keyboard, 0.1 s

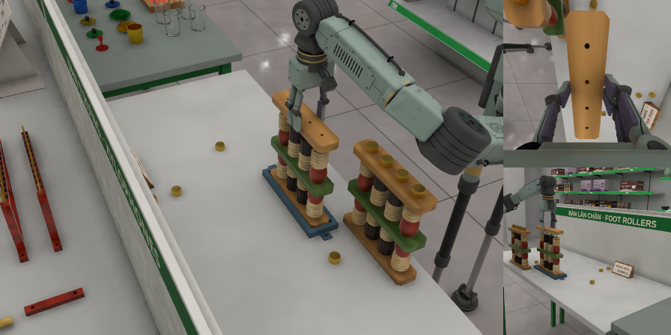R 127 752 1070, 0 100 0, -91 1 -42, 53. Base. Camera 1021, 0 64 77, 100 0 0

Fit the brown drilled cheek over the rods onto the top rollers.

> f2 x9
